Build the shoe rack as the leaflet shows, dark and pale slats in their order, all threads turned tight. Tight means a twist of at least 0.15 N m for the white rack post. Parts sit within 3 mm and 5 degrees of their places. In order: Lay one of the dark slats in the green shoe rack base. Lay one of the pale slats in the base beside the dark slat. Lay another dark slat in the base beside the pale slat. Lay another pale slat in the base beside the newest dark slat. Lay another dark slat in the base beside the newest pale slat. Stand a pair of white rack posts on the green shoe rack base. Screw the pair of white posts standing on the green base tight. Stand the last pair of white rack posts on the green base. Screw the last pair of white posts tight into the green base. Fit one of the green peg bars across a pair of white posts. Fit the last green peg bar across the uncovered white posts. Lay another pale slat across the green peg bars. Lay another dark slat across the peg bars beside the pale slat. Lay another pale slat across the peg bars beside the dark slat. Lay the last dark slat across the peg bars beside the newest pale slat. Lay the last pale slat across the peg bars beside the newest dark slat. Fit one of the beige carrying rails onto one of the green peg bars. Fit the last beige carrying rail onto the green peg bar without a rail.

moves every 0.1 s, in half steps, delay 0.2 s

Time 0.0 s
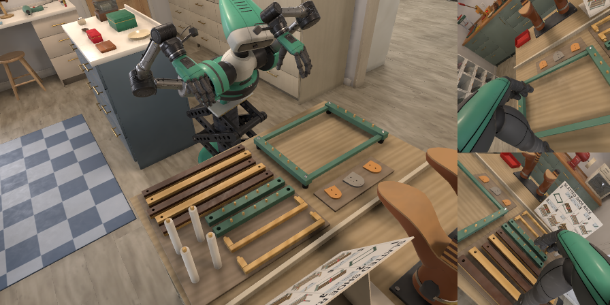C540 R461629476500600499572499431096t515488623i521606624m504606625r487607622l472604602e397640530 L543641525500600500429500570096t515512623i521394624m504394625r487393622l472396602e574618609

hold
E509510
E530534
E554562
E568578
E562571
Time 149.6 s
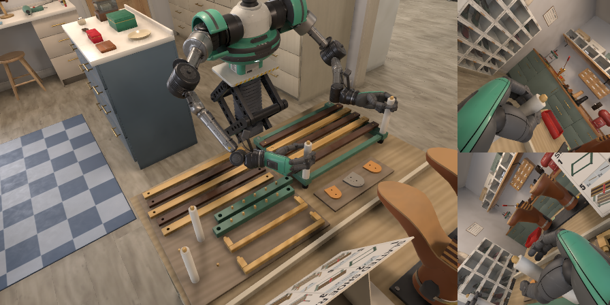C540 R544669439591500542542500409042t515518624i524575625m507576625r490540566l478539560e446624493 L629669488524502403403501476000t519453618i522442621m505445619r490459564l479461559e608665611

L500498507494526501500
L501498506494520501500
L501498506496516502500
L501498506496514502500i499514493
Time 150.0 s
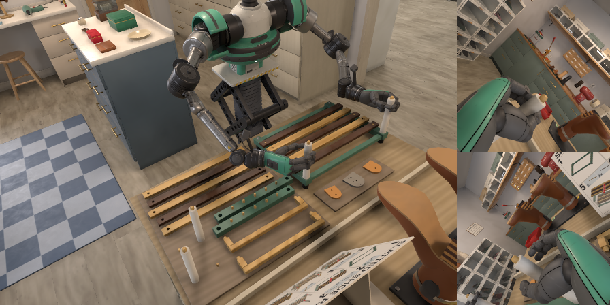C540 R544668439591500542542500409042t515518624i524575625m507576625r490540566l478539560e446624493 L628669489501502400400501499000t520453618i522442621m505445619r490459563l479461559e614660618

L501498506494512501500
L501498506494512501500
L501498506496514502500
L501498506496514502500
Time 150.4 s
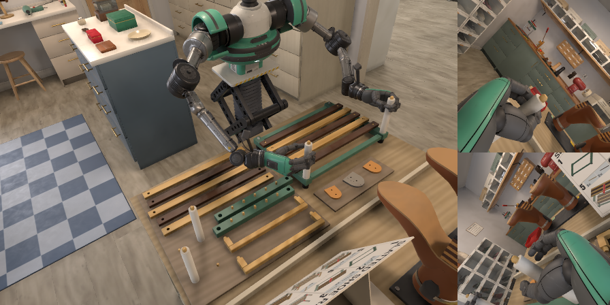C540 R544669439591500542542500409042t515518624i524575625m507576625r490540566l478539560e446624493 L628669489491502400400501509000t520453618i523443621m505445619r490460563l479461559e616658621

L501498506493514503500
L501498506493514503500
L501498506494514501500
L501498506494512501500
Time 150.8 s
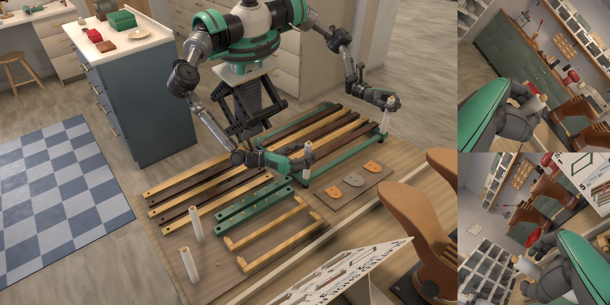C540 R544669439591500542542500409042t515518624i524575625m507576625r490540566l478539560e446624493 L627669489482502402402501518000t520453618i523443621m506445619r490460562l479461559e617656623

L501498506495512504500
L501498506495514504500e502496508
L501498503500500500500
hold
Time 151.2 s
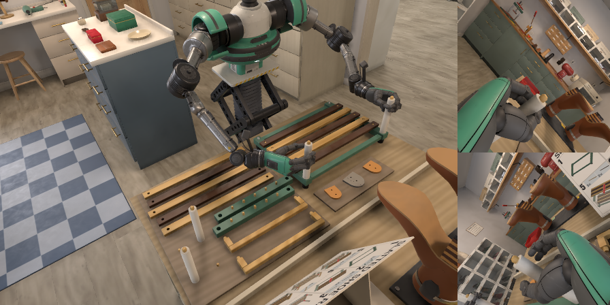C540 R544669439591500542542500409042t515518624i524575625m507576625r490540566l478539560e446624493 L627669489474502404404501526000t520453618i523443621m506445619r490460562l479461559e618655624

hold
L501498503
hold
Lt504472479i498513494r500500503
R506498509 Lt502486491i499506497m500504497r500500502
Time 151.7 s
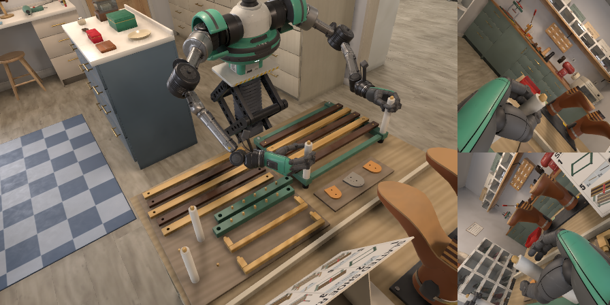C540 R544669439591500542542500409042t515518624i524575625m507576625r490540566l478539560e446624493 L627669489474505404403501526000t520453618i523443620m506445619r490460563l479461559e619653624

R514498519 Lt500501500i500499500m500501500r500500501
R518498519 Lt500502499i500498500m500499500
R517498514 Lt500502500m500499500
R513498509 Li500498500m500498499
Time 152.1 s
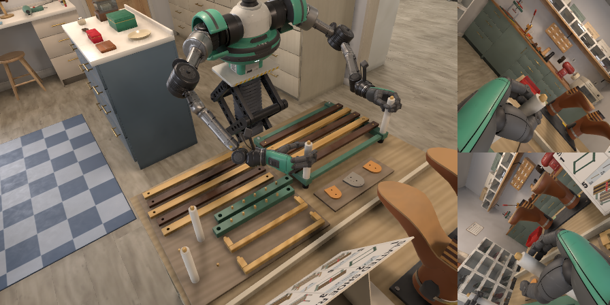C540 R546668441591500543543500409042t515518624i524575625m507576625r490540566l478539560e446624493 L627669489474504404404501526000t520455618i523441621m506444619r490460563l479461559e619653624

R510498507 Lt499504501i500497501m500496500
Lt497520505i501485504m500485504r500500502
L500498500t496523506i500482504m500479505
Li500488502m500485504r500500502
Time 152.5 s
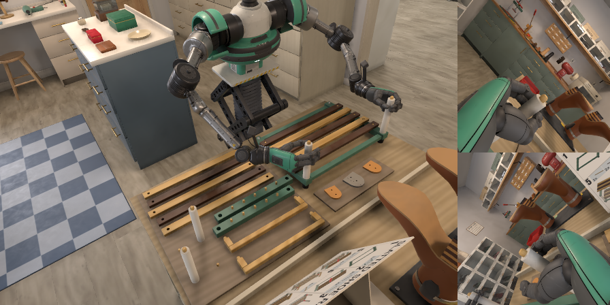C540 R549668443591500542542500409042t515518624i524575625m507576625r490540566l478539560e446624493 L627669489474503404404501526005t520459619i524438622m506440620r490460563l479461559e618654624

Lt498509502m500496502
Ri498499500m499499500 Li500501500r499500502
Rt501515500i498493501m497492502 Li500502500
Rt503524498i498485497m498485495
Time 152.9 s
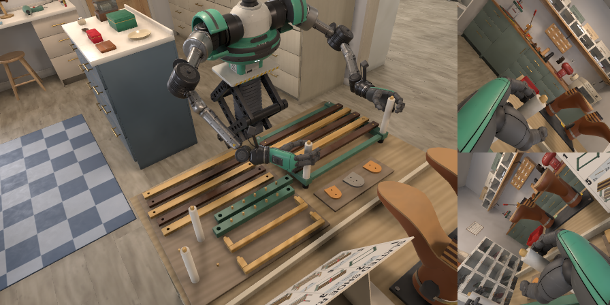C540 R549668443591500542542500409042t515518624i524575625m507576625r490540566l478539560e446624493 L627668489474503404404501526042t516481624i524423625m506423625r490460565l479461559e618654624

Rt505535488i500484496m499485494 Lr500499502
Rt506534484i500485495m500485493
Rt505529483i499486494m500487492
Rt505530478i498486494m501487492
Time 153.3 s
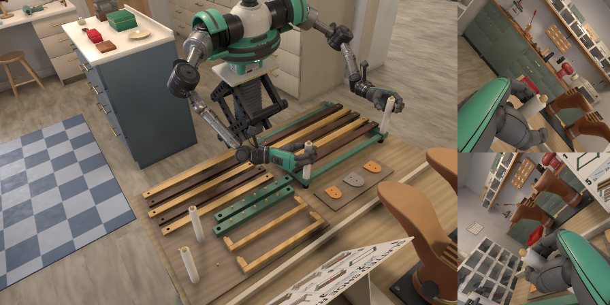C540 R549668443591500542542500409000t519546619i522560622m504560621r490540566l478539560e446624493 L627668490474503404404501526042t516481625i524424625m506424625r490460566l479461560e618654624

R502498501503500499500t505530476m501487492
hold
Rm500489493
hold
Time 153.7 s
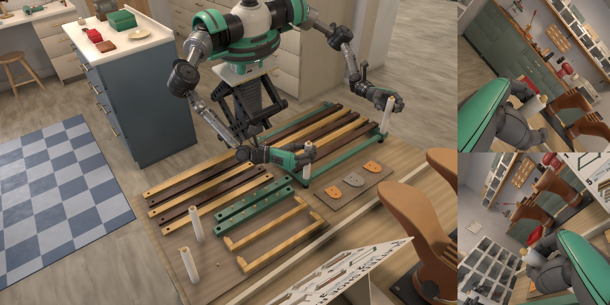C540 R549668443590502543543499410000t519547618i522558621m505556619r490542565l478539560e446624493 L627668490474503404404501526042t516481625i524424625m506424625r490460567l479461560e618654624

Ri499488494 Lr500500501
Lr501500500
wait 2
R501498498505516496500 Lr499500500
R503498499505532496500
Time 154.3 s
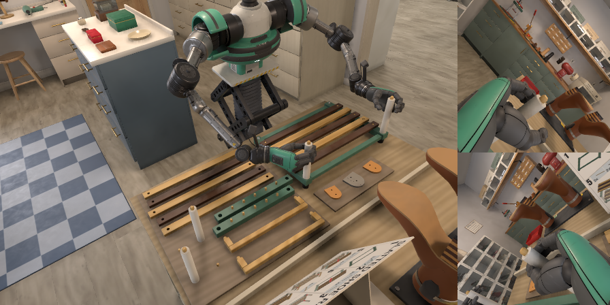C540 R549668443590502543543499410000t519546618i522557621m507555619r490542564l478539560e446624493 L627668490474503404404501526042t516481625i524424625m506424625r491460566l479461560e618654624

R502498501505536496500
R502498501505536496500
R502498501505536496500e477524513
R502498501505534496500
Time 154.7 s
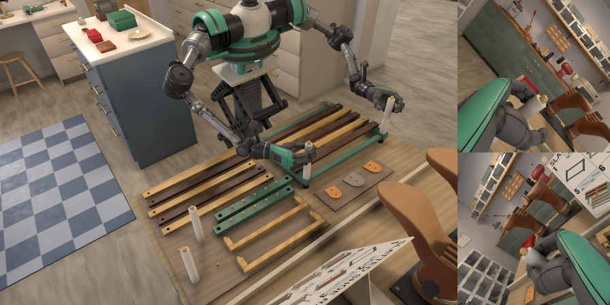C540 R550668442597502526526499403000t519546618i522557621m507555619r490542564l478539560e440627496 L627668490474503404404501526042t516481625i524424625m506424625r490460566l479461560e618654624

R502498501505526496500
R502498501503518495500
R502498501503516495500
R500498500500498500500
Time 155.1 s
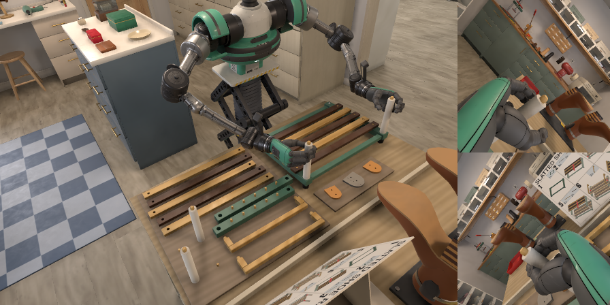C540 R550668441600503503503499400000t519547618i522557621m507555619r490542565l478539560e436630498 L627668489474503404404501526042t516481625i524424625m506424625r490460566l479461560e618654624

hold
hold
Lr501501500
hold
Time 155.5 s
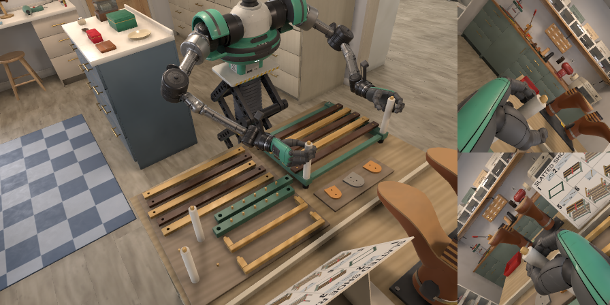C540 R550669441600505502502498400000t520547618i522558621m507555619r490542565l478539560e436630498 L627668489474503404404501526042t516481625i524424625m506424625r490460566l479461560e618654624

hold
Re497512505
Re489528512
R499498502e490534515 Lr499500500
Re489536517
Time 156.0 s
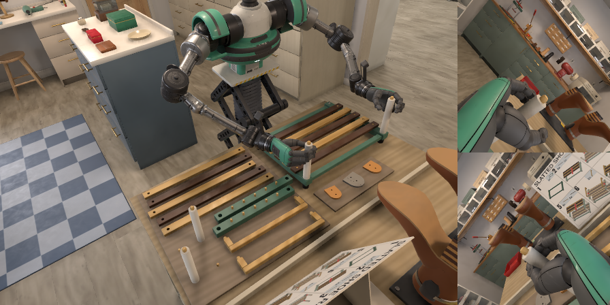C540 R550669441600504502502498400000t520547618i522558621m507555619r490542565l478539560e436631498 L627668489474503404404501527042t516481625i524424625m506424625r491460566l479461560e618654624

Re492536516 Lr499499500
Re493538517 Lr500499500
R502498501e494536520
Re498538521
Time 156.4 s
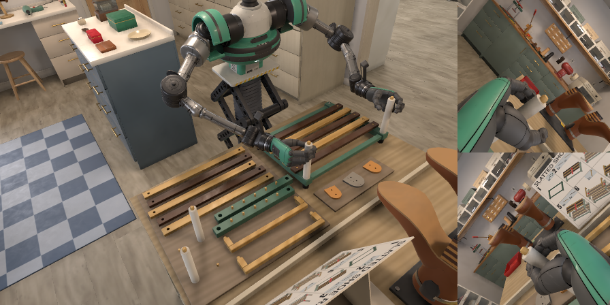C540 R550669441600504501502498400000t520547618i522558621m507555619r490542565l478539560e433639502 L627669489474503404404501527042t516481625i524424625m506424625r490460566l479461560e618654624

Re499540523
Re499542523
Re502542526
Rt503521487i499492497m499493496r500499501e503538524
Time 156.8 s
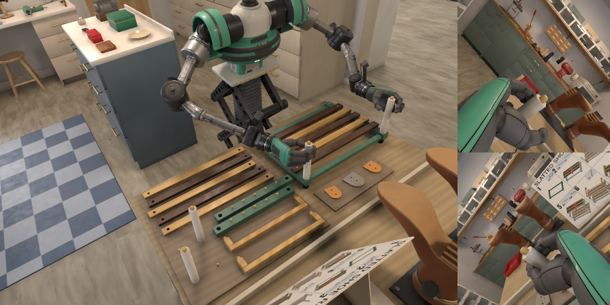C540 R550669441600505501502498400000t520547618i522558621m507555619r490542565l478539560e433646506 L627668489474503404404501526042t516481625i524424625m506424625r490460566l479461560e618654624

Rt501505497i500498499m500498499r500500501 L500498500
Rt500499500i500501500m500501500
R499496502t500499500i500501500m500501500
Rt500499500i500502500m500502500
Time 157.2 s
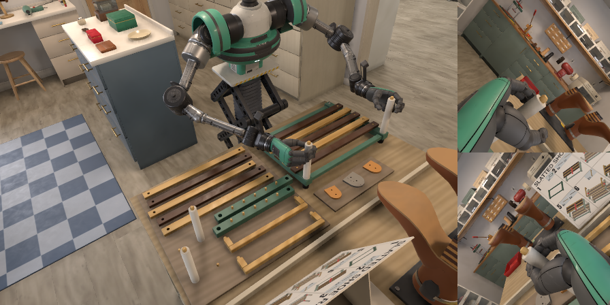C540 R550669441600504501501498400000t520546618i523558621m507556619r490542565l478539560e433653510 L627668489474503404404501526042t516481625i524424625m506424625r490460566l479461560e618654624

Rt500499499i500502500m500502499 L501500503r500500501
Rt498485503i500511502m500510502r500499501
R499498502t496475505i501520504m500518504
Rt497478505i501516503m499519504r500498501 L501498503
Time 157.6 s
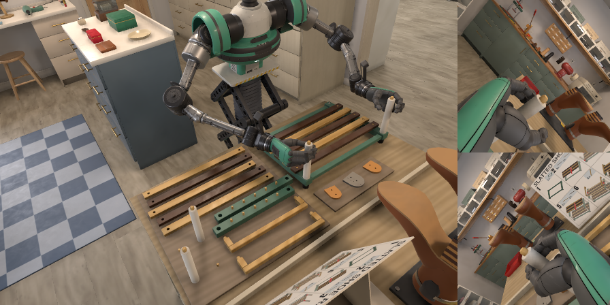C540 R550669441600503501501499400002t519543618i523561621m507559620r490542565l478539560e433653510 L627668490474503404404501526042t516481625i524424625m506424625r490460566l479461560e618654624

R496500499t498488503i501507502m499508503 L501498506
R491500499i500499500m499500501r500498500 L502500508
R483500501i500497501r500499500 L503500517r500500499
R478494497499496504500i500497500 L507494519503508499500
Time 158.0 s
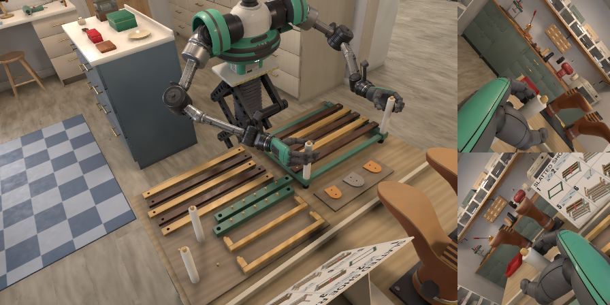C540 R549668441600503501501499400044t516519624i524579625m507578625r490540566l478539560e433653510 L627668490474502404404501526042t516481625i524424625m506424625r490460567l479461560e619654625

R481480489500486522500r500501500 L514480512511534498500
R486466486500476536500e484466487 L516470501522552493500
R494464491497476544500e492464483 L516468498531552487500
R501468496493480546500 L511468498533546479500
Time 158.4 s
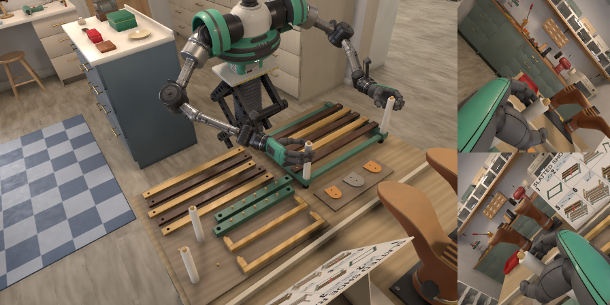C540 R545667441599510506506500400042t516519624i524576625m506575625r490540566l478539560e429649510 L628667493463506407407501537042t516481625i524424625m506424625r490460566l479461560e621650629

R502468494489484545500 L508464498537536474500e533408479
R501470498489486545500 L506466499537528469500
R503468499488488547500 L504468498540524464500
R504468501484488552500 L501466496543522457500
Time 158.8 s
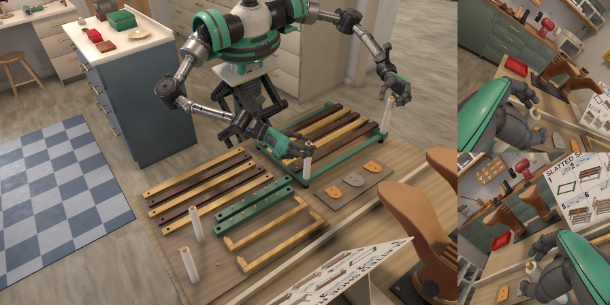C540 R545661440589542519521501402042t516519624i524576625m506575625r490540566l478539560e429641506 L629661493437533429425501566042t515481625i524424625m506424625r490460566l479461560e628633626

R507466500481488557500 L498462492546518449500
R509464501480492559500 L496462492548510446500
R508464503480496559500 L493462493548502446500
R508466503480500559500 L491462492548494446500
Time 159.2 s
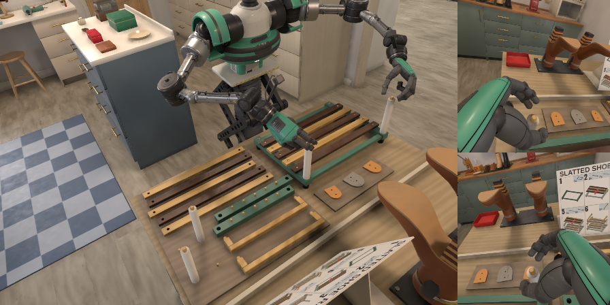C540 R545655439564574520529501404042t516519624i524576625m506575625r490540566l478539560e436635499 L629655493445570455437500578042t515481625i524424625m506424625r490460566l479461560e630620619

R509468504482506560500 L491464492547484447500
R509470504483512558500e584452479 L491468492547470454500
R509472504484516552500 L491472492540464464500
R506482502491510532500 L492482494523476479500
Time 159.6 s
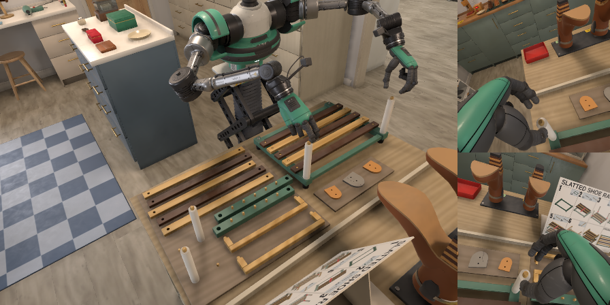C540 R545649439526596509528501404042t515519624i524576625m506575625r490540566l478539560e450627493 L629649493481597483433499574042t515481625i524424625m506424625r490460566l479461560e628608605

L494496498508492491500
hold
R501500503500500500500
hold
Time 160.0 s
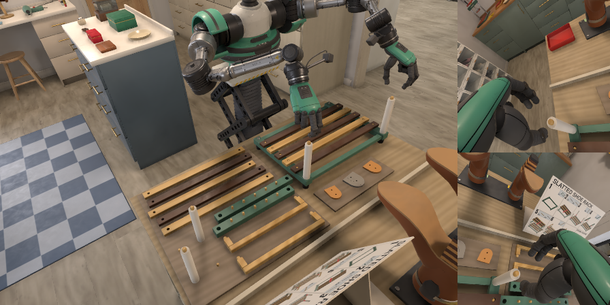C540 R545645439502600501521501402042t516519624i524576625m506575625r490540566l478539560e461621491 L629645492500600500420500561042t515481625i524424625m506424625r490460566l479461560e623602593

hold
R501502503 L498502499
hold
R501500503
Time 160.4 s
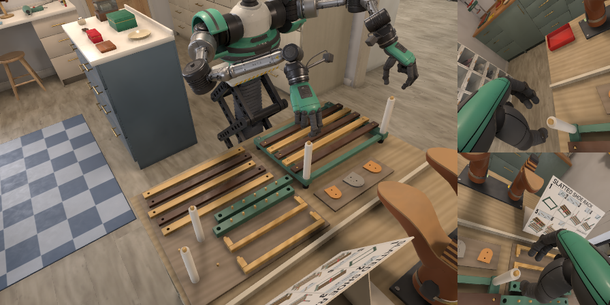C540 R545645439502600501521501402042t516519624i524576625m506575625r490540566l478539560e461621491 L629645492500600500421500561042t515481625i524424625m506424625r490460566l479461560e623602593

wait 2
L497500501500502500500
R504498498500494500500 L486500493500508500500
R509498494500488500500 L468500483500516500500
R516498487498478499500 L442502468500528500500e492500483
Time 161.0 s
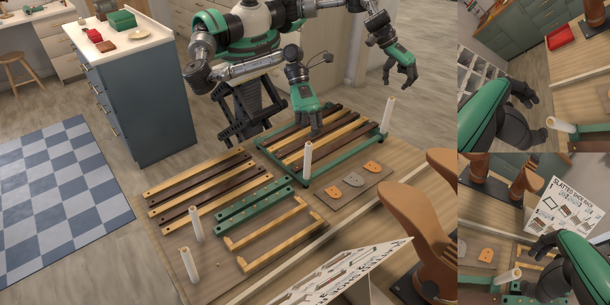C540 R545645440502600501521501402042t516519624i524576625m506575625r490540566l478539560e461621491 L629645492500600500421500562042t515481625i524424625m506424625r490460566l479461560e623602593

R521500483498468499500 L422504458499540502500e488496475
R525500481498464499500 L411504450499546502500
R526498479498462499500 L406502447499548502500
R527508482498462499500 L403506447500550500500
